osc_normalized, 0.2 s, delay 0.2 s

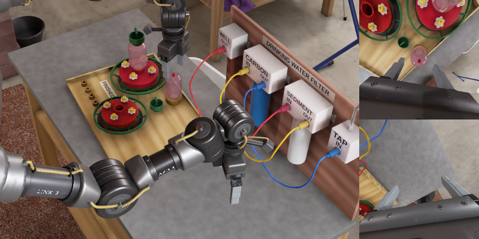R 647 -89 238, 0 0 -100, 0 -100 0, 110. L 608 469 153, -1 0 -100, 69 72 0, 73. Camera 354 -1004 1388, 13 70 -70, 98 -18 0

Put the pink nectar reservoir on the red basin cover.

[0.000, 0.000, 0.000, 0.000, 0.000, 0.000, -1.00, 0.002, -0.002, -0.008, 0.000, 0.000, 0.000, -0.33]
